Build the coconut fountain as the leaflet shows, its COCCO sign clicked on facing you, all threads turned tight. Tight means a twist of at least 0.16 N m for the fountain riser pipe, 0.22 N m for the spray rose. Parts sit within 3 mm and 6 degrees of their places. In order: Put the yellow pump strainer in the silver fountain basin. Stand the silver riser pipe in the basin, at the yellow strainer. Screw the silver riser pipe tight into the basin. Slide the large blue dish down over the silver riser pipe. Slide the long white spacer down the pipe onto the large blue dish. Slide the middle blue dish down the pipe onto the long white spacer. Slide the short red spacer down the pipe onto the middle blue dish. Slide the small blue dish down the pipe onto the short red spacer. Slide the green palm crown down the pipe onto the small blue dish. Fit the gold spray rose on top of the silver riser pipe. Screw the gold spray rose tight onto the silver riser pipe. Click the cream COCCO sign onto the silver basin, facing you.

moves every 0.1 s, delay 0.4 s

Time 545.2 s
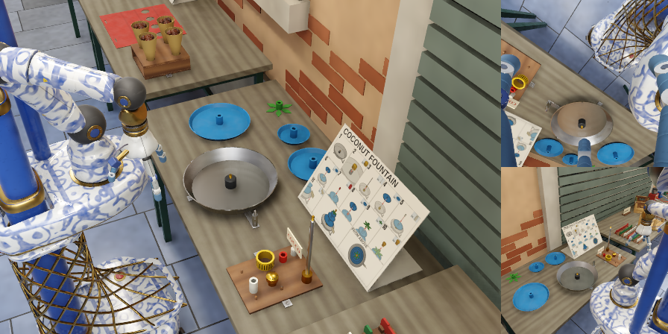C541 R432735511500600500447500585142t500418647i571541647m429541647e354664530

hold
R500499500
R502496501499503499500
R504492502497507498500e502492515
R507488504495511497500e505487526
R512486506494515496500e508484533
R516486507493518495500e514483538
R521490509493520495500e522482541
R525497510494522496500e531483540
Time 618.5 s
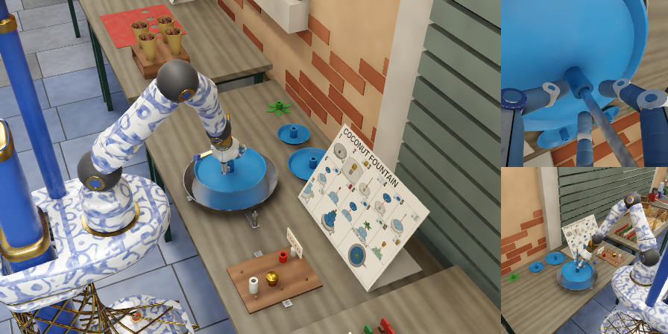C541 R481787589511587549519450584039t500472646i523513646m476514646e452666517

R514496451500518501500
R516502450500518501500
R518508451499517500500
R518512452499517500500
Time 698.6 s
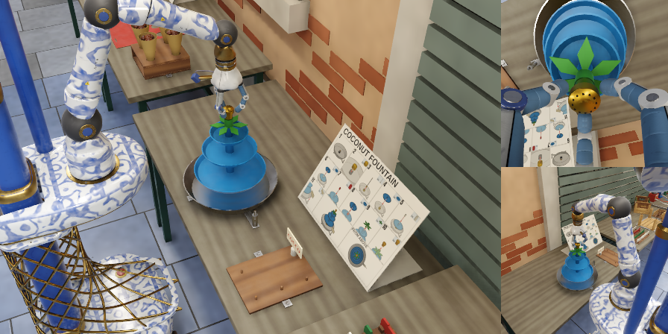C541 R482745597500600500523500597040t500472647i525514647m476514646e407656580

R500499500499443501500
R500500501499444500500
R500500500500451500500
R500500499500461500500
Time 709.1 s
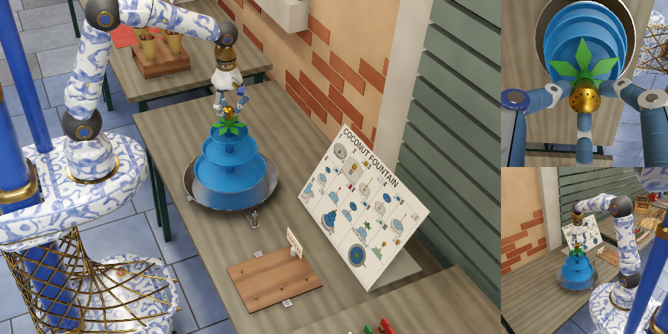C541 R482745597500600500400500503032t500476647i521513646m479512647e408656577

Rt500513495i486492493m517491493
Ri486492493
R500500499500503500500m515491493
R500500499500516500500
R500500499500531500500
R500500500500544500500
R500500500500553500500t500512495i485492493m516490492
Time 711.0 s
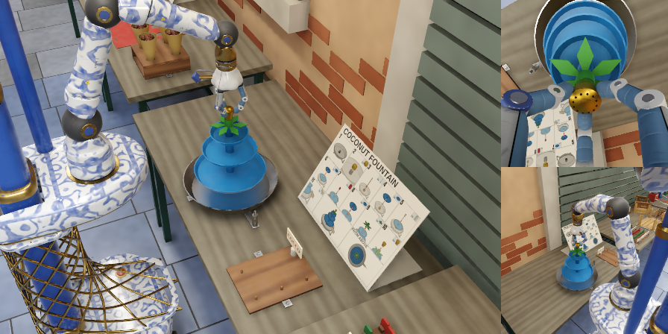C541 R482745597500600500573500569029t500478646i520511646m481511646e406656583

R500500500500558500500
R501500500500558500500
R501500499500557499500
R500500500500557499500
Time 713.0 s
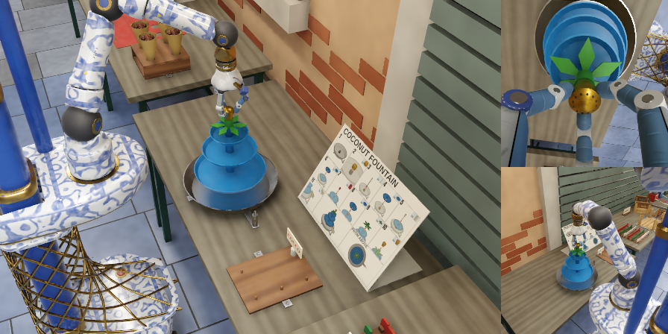C541 R482745597500600500400500492029t500478646i520511646m480511646e404662604

Rt500499500i501500500m499500500e499504507
R499499500t500499500i501501500m499501500
Rt500498500i501501500m499501500e500503506
Rt500498500i501501500m498501500
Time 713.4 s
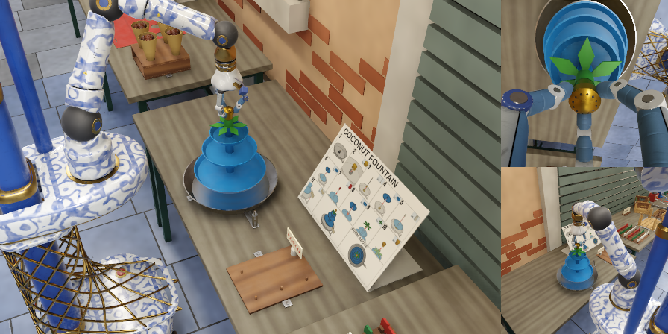C541 R482745597500600500400500493029t500477646i520512646m480511646e404663605

R500500500499498500500i502501500
R500499499500485500500t500499500
R500500500500470500500t500499500m498501500
R500500500500457500500t500498500i501501500
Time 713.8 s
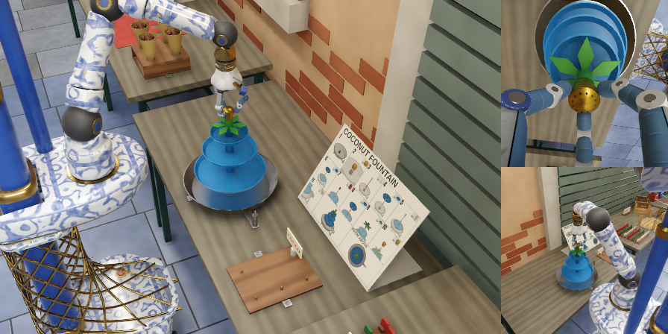C541 R482745597500600500400500493035t500474646i522513646m478512647e403664607

R500500500500449500500m499501500
R500500500500446500500i501501501
R501500500499445500500
R500499500499445500500
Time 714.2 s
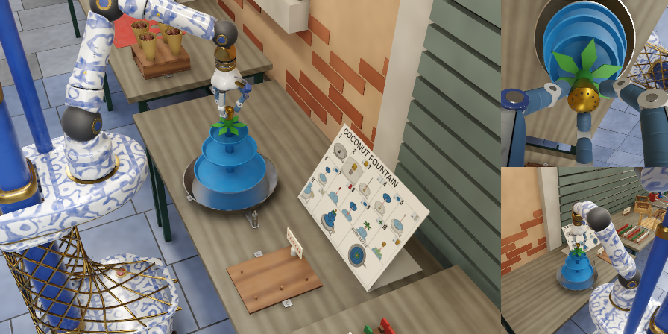C541 R482745597500600500411500454038t500473647i523513646m476513647e403662603

R500499500500445500500
R500500499500445500500
R500500499500445501500
R500500500500445501500
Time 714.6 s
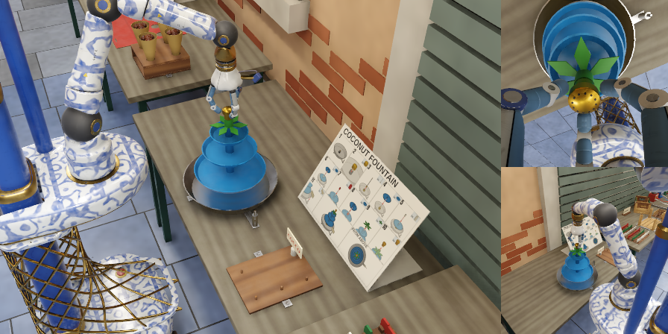C541 R482745597500600499464499407040t500472647i524514647m476514647e404659596

R500500500500446500500
R500500500500453500500
R500500500500463500500
R500500500500479500500
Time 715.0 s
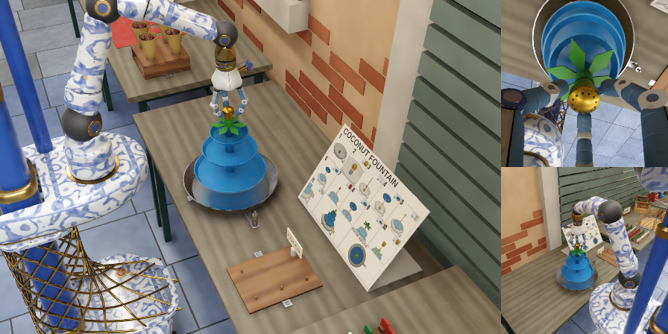C541 R482745597499600500544500410040t500472647i525514647m476514647e405657590

R500500500500493500500
hold
hold
hold
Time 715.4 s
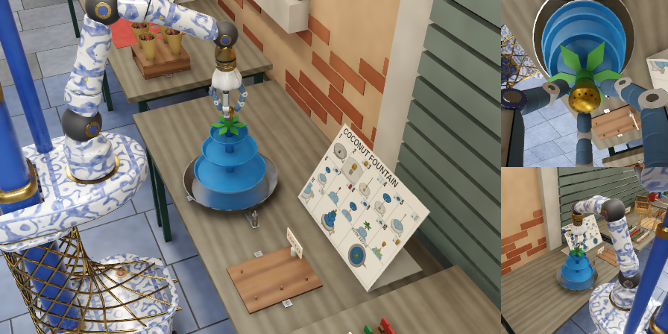C541 R482745597500600500589500454040t500472647i525514647m476514647e405657588

hold
hold
R500501500
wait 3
Rt500505500i495497500m505498500
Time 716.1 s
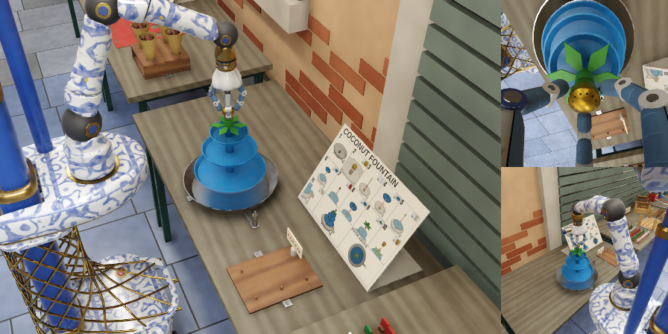C541 R482746597500600500590500456040t500472647i525514647m476514647e405657588

hold
Rt500505500i495497500m505497500
Rt500499500i495497500m505497500
Rt500506497i491495496m508495496
Rt500513494i484490491m516491491
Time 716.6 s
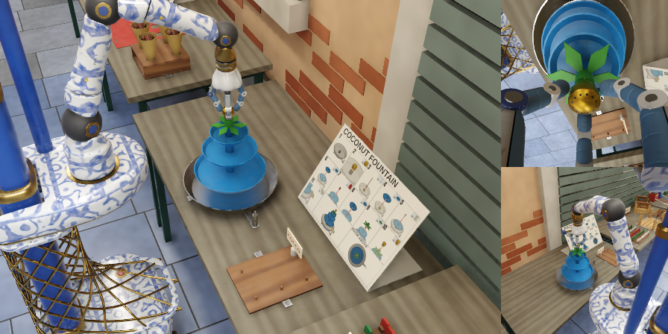C541 R482746597500600500590500456034t500475647i522513647m478513647e405657588

Rt500519492i478487486m522488487
Rm521488488
R500499500500507500500t500517493i479488488
R500499500500520500500
R500499500500532500500
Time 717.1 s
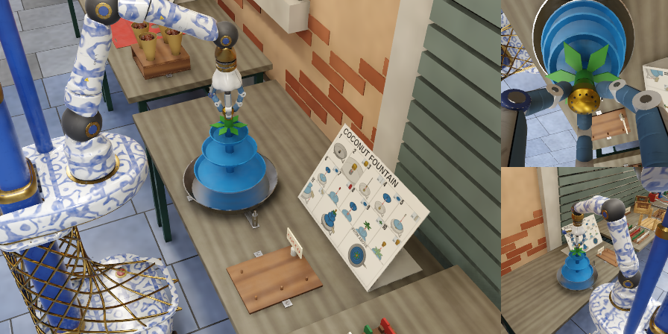C541 R482746597500600500590500456029t500477646i519511647m481511646e406657588

R500499500500541500500
R500499500500545500500
R500499500500546499500
R500499500500542499500e497502510
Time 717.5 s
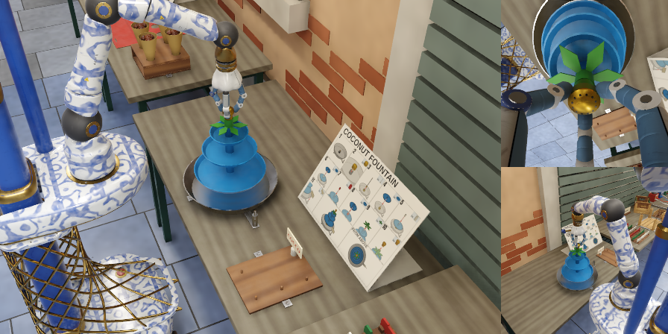C541 R482746597499600500569500428029t500477646i519511647m481512646e406657589

R500499500500534500500
R500499500500528500500m519486489
R500499500500526500500
R500499500500525500500
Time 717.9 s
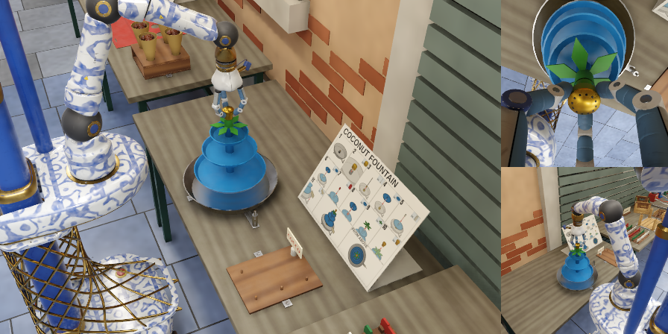C541 R482746597500600500518500402029t500477646i520511647m481512646e405658592

R501499500500525500500
R500499500500526499500i477490488m518485489
R501499500500526499500
R501499500500522500500
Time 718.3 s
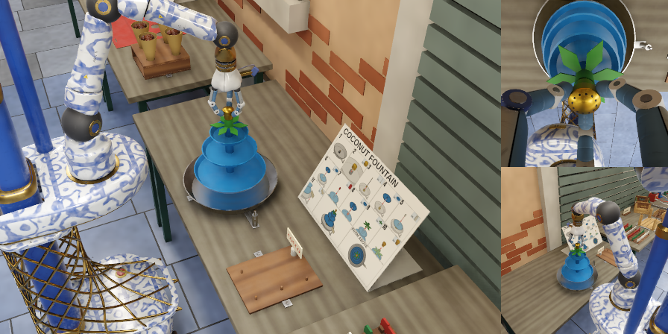C541 R482746597499600500474500403029t500477646i521510647m482512646e405659595

R501499499500515500500i475491487m516484489
R500499499500510500500
R500499500500509500500i475494487m515481488
R500499500500509500500
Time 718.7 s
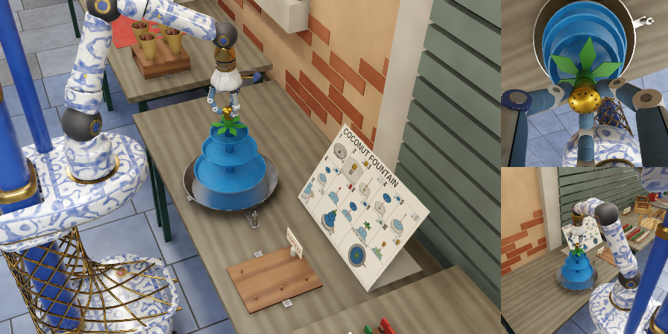C541 R482746597500600500445500416029t500477646i521509647m483514646e404659597

R500499500500509500500i474496487m514479488
R500499500500509500500
R500499500500509500500
R500499500499510500500
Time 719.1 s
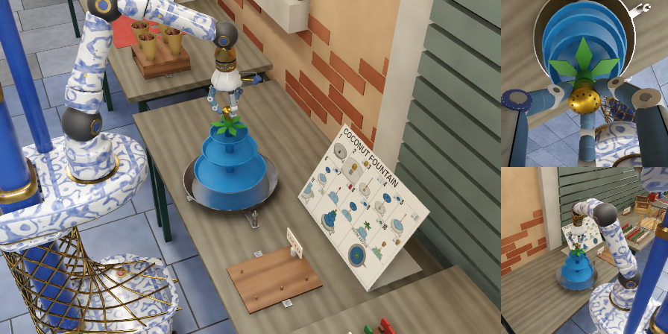C541 R482746597500600500433500426029t500477646i521508646m483514646e404660598

R500499500499510500500i474496488m515478488
R500499500500509500500
R500499500500509500500
R500500500500500500500
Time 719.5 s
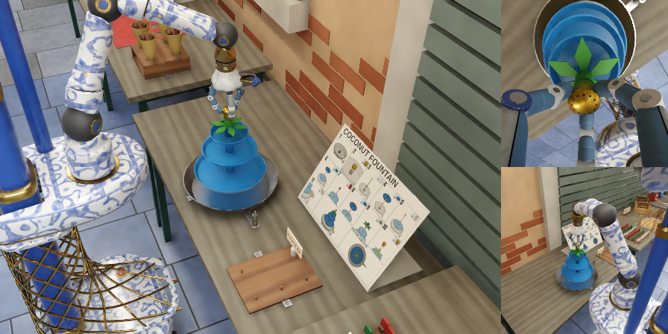C541 R482746597500600500425500434029t500477646i520509646m482514646e404660599

Ri474497488m515478488
hold
hold
hold
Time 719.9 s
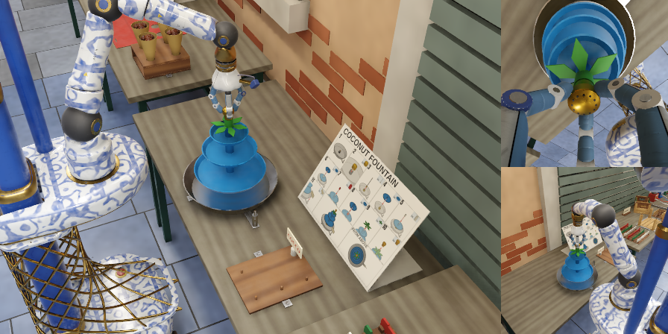C541 R482746597500600500421500439029t500477646i520509646m481513646e404660600

Rt501515493i476495488m516480488
R500499500t500507497i489497495m509491495
Rt500499500i500500501m500500501
Ri501501500m499500500
R500499500t500499500i501501500m498500500
R500499500t500498500i501502499m498500499
R500497500t500497500i502502500m497501500
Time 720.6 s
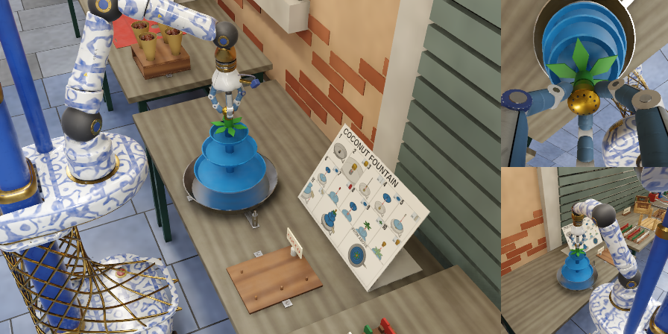C541 R482746597500600500422500438031t500476646i521510647m480514647e404660600

R500488500i502502500m498501500
R500478498500499500500t500499500i502502500
R503474493500494500500m499500500
R506474489500489500500t500499500
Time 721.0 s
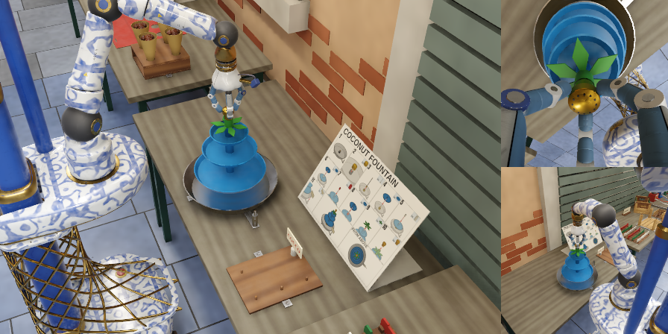C541 R482745597500600500421500438036t500474646i523511647m478514646e404660600

R508479485499485501500i501501500m499499500
R509484482499483501500
R511489480499482501500i500501500
R512492478499481501500
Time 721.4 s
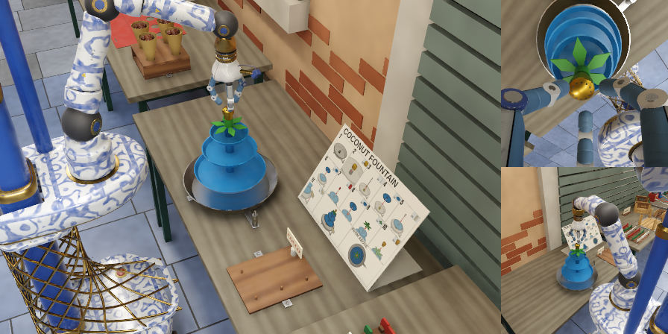C541 R484734594500600500429500430039t500472646i524513647m476515647e403659596

R512496478499481500500
R512500478499482500500
R511503480499482500500
R510505483500482500500
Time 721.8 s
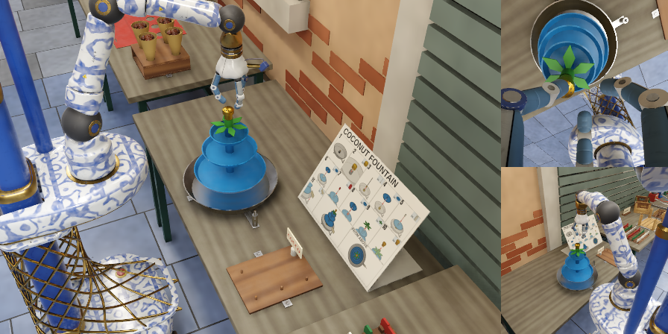C541 R488729586499600498448498415040t500472646i525514647m476514647e408659593

R508506484500482500500
R508507483500482500500
R509509483500481500500
R510510483500481500500
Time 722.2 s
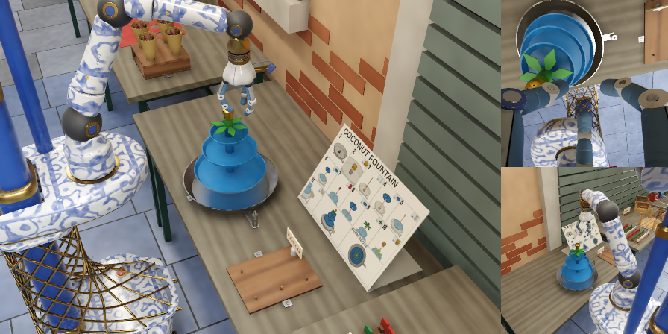C541 R493730578499600498473498404040t500472646i525514647m476514647e413661591

R510512482500482500500
R510514482500482500500
R511515481500482500500
R511516481500482500500
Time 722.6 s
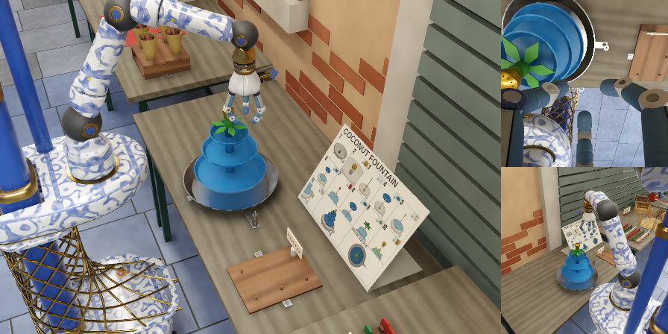C541 R497735569500600498505498400040t500472646i525514647m476514647e418662588

R511517481500482500500
R511518481500482500500
R512519480500482500500
R512520480501481500500
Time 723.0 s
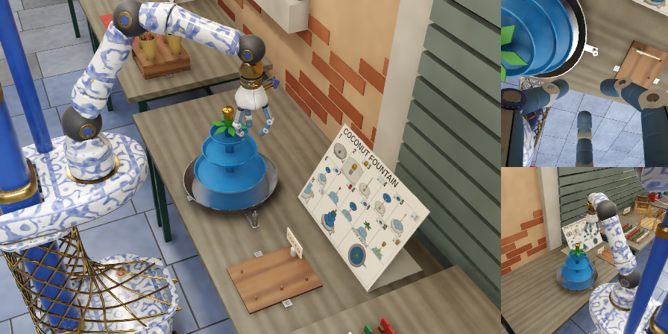C541 R502742561500600498532499405040t500472646i525514647m476514647e424665585

R513521480501481499500
R513522480500482499500
R513522480500482500500
R513522481500482500500
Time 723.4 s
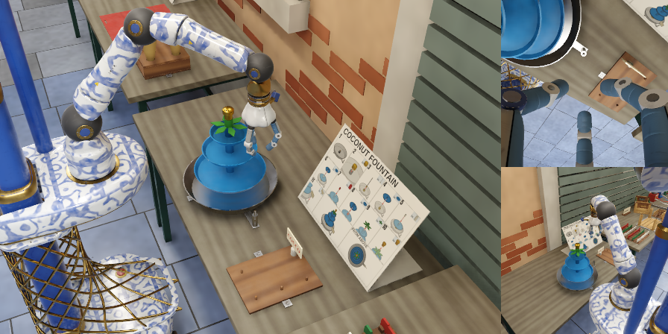C541 R507751552500600499557500418040t500472646i525514647m476514647e432669580

R512520483500482500500
R510518485500482499500
R510517487500481499500
R510516487500481500500
